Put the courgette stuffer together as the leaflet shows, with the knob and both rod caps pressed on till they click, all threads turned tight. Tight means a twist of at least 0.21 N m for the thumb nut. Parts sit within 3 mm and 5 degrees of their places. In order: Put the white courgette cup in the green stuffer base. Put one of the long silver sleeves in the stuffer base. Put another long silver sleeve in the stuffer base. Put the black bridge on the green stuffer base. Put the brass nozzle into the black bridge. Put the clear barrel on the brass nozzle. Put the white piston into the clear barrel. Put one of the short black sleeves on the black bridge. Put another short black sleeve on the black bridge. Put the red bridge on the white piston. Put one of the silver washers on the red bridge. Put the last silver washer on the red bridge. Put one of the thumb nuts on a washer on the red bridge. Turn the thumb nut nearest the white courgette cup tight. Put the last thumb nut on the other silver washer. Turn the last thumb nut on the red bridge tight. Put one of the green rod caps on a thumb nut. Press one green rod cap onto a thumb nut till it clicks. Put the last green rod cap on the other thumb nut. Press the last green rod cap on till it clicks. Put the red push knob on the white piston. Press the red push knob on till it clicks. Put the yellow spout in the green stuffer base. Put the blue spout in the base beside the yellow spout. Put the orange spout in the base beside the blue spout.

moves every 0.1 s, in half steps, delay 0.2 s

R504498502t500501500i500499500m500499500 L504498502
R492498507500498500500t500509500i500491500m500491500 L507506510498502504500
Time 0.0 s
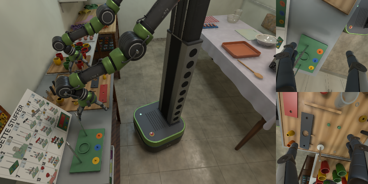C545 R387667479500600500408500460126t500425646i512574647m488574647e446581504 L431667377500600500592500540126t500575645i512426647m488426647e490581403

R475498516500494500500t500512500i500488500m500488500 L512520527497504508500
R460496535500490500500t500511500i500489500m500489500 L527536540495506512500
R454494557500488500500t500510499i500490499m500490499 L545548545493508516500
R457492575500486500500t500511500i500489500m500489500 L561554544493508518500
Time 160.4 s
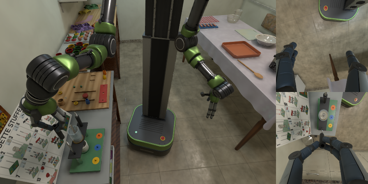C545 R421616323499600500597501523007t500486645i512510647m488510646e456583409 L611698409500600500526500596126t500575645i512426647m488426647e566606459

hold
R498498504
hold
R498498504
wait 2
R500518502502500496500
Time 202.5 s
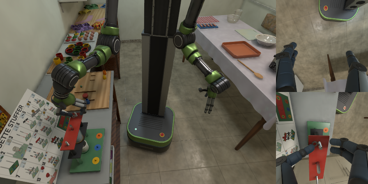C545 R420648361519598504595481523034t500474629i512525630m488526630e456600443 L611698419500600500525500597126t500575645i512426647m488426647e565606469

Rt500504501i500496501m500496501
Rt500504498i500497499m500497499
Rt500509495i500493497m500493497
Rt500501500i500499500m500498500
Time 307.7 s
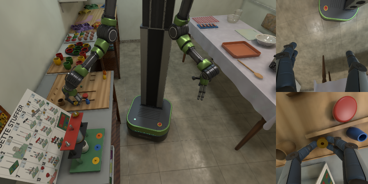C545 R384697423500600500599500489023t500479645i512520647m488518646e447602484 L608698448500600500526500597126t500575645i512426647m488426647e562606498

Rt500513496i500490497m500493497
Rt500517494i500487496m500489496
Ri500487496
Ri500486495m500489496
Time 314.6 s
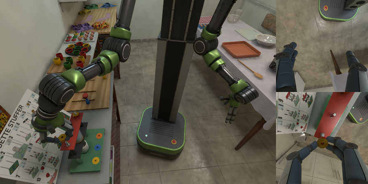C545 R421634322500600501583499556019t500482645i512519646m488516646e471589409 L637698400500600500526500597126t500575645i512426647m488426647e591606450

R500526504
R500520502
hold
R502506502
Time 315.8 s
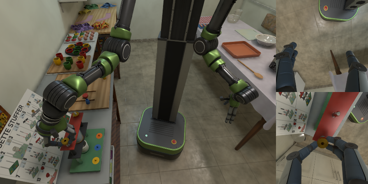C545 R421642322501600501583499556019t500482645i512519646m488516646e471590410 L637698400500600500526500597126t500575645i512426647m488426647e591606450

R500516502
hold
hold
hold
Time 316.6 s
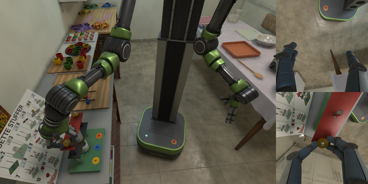C545 R421645323502600501586498551019t500482644i512520646m488516646e471589409 L637698400500600500526500597126t500575645i512426647m488426647e591606450

R497496510499654480500t500506498m500495498
R499496510497654484500t500506499i500492498
R503496510497654490500m500495499
R505496508498654496500t500505499i500493498m500496499
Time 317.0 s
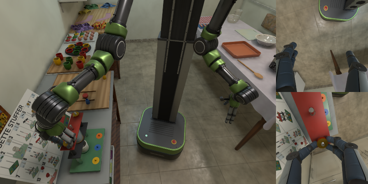C545 R420645323514599495596485477020t500481645i512520646m488516646e466580400 L637698400500600500526500597126t500575645i512426647m488426647e591606450

R508498507500654498500t500504499i500494498
R508498505500654498500t500505499i500493498
R510498505500654498500
R510496503500654498500
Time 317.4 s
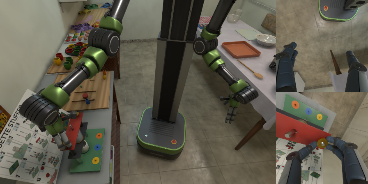C545 R420645324508598482544480412020t500480645i512520647m488517647e462572394 L637697400500600500526500597126t500575645i512426647m488426647e591606450

R510498501500654498500
R508496499500654498500
R508498497500654498500
R506498494498654500500
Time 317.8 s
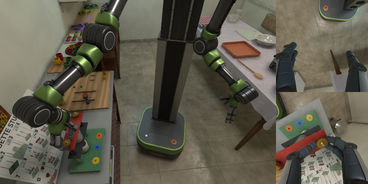C545 R421645324492598482462480410021t500480645i512519647m488516646e458567392 L637698400500600500526500597126t500575645i512426647m488426647e591606450

R505498492498654500500
R505496492496654500500
R503498492496656500500
R501498492496656500500
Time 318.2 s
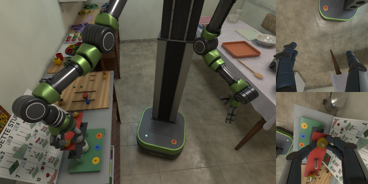C545 R421645324481598495407480470021t500480645i512519647m488516646e457569395 L637698400500600500526500597126t500575645i512426647m488426647e591606450

R499498492496656500500
R497498492496656502500
R494498494496656502500
R492498495496654502500
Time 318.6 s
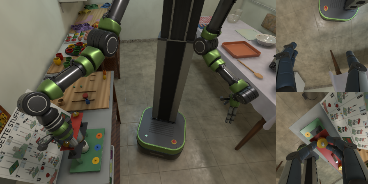C545 R422645324484598512417480551021t500480645i512519647m488516646e459576400 L637698400500600500526500597126t500575645i512426647m488426647e591606450

R492498497496654502500
R492498497498646504500
R492498497498606504500
R494498500498560504500
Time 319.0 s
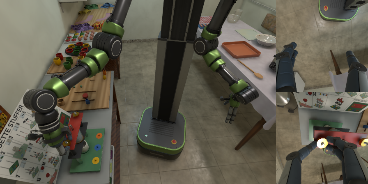C545 R421645323498598520485480597021t500480645i512519647m488516646e462582404 L637698400500600500526500597126t500575645i512426647m488426647e591606450

hold
hold
hold
hold
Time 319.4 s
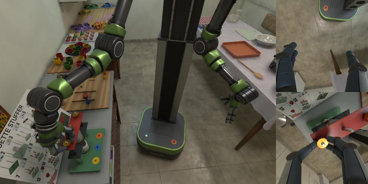C545 R421645323506598518530481593021t500480645i512520647m488517647e464583405 L637698400500600500526500597126t500575645i512426647m488426647e591606450

hold
Rt500502499i500496498m500498499
R498498502500496500500t500499500i500499500m500499500
R498498502500486500500t500498500i500501500m500501500
R498496502500470500500t500497500i500503500m500503500
R500496504500432502500t500496500i500504500m500504500
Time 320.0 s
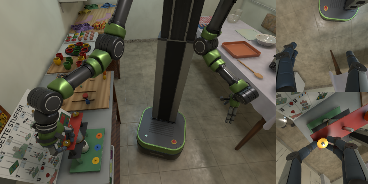C545 R421645323506598518530481593022t500480645i512521647m488518647e464583405 L637698400500600500526500597126t500575645i512426647m488426647e591606450

R504496502500394500500i500504500m500504500
R506496502500368500500
R506496502500356500500i500501500m500503500
R508496503498350500500
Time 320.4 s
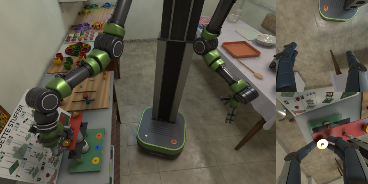C545 R421645323500598520501480598029t500476645i512524647m488521647e463582405 L637698400500600500526500597126t500575645i512426647m488426647e591606450

R506496502498348498500i500499499
R506498504498348498500
R504496504498350498500
R504498506500350498500
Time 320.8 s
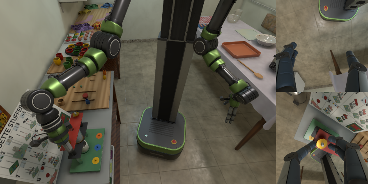C545 R421645323485598514429479567032t500475645i512525647m488524647e461579402 L637698400500600500526500597126t500575645i512426647m488426647e591606450

R504496506500350498500
R504496506502350498500
R502496506502350498500
R502496506502350498500
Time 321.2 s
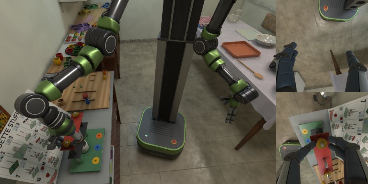C545 R421645323480598498402480492032t500475645i512524646m488524647e458572397 L637698400500600500526500597126t500575645i512426647m488426647e591606450

R502496506502350498500
R502498506502350498500
R500496506502348500500
R498498506502348500500
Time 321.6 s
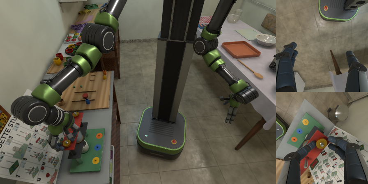C545 R421645323488598484441480422032t500475645i512524646m488524647e458567393 L637698400500600500526500597126t500575645i512426647m488426647e591606450

R498498506502348500500
R498498504502350500500
R498498504502350502500
R498498502502350502500
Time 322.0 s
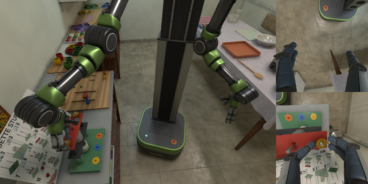C545 R420645323506598481530480407032t500475645i512524646m488524647e461571394 L637698400500600500526500597126t500575645i512426647m488426647e591606450

R498498500500350502500
R500500500500350502500
R500500500500356502500
R498500500500396504500
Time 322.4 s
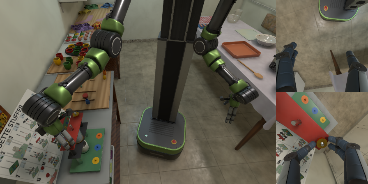C545 R420645323517598490585480451032t500475645i512524646m488524647e464576397 L637698400500600500526500597126t500575645i512426647m488426647e591606450

R498498502500442502500
hold
hold
hold
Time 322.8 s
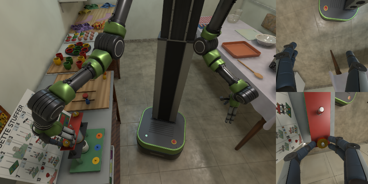C545 R420645323519598502597481512032t500475645i512524646m488524647e465580401 L637698400500600500526500597126t500575645i512426647m488426647e591606450

hold
Rt500505500i500495500m500494500
hold
R502498502500504500500m500494500
R502498502500508500500t500505500i500495500m500499499
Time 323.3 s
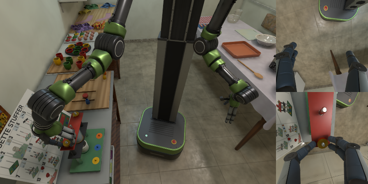C545 R420645323519598503597481514030t500476645i512523646m488523647e465581402 L637698400500600500526500597126t500575645i512426647m488426647e591606450

R502498502500516500500t500499500i500495500
R502500504500528500500t500502500i500499500m500497499
R502500506500564500500t500505498i500497499m500493499
R502498506500602500500t500507498
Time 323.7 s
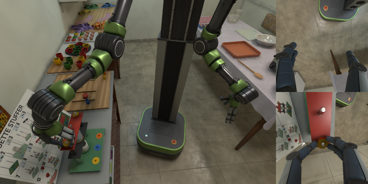C545 R420645323519598502598481511023t500479646i512519647m488521647e465580401 L637698400500600500526500597126t500575645i512426647m488426647e591606450

R502498506500632500500t500507497i500496498m500493498
R504498506500644502500t500508497
R504498506502648502500i500496498
R506496506502650500500t500509497i500495498m500493498
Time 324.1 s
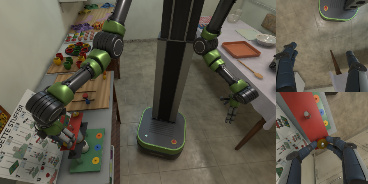C545 R420645324519598493592480465021t500480645i512518646m488518647e464577399 L637698400500600500526500597126t500575645i512426647m488426647e591606450

R506496504502650500500t500510497i500494498
R506496504502650500500m500492498
R506496502500650500500
R506496502500652498500
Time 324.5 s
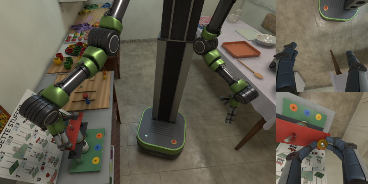C545 R421646324507598481536480409020t500480645i512518646m488518646e461571394 L637698400500600500526500597126t500575645i512426647m488426647e591606450

R506496500500652498500
R506496500500652498500
R506496498500650498500
R504496498498650498500
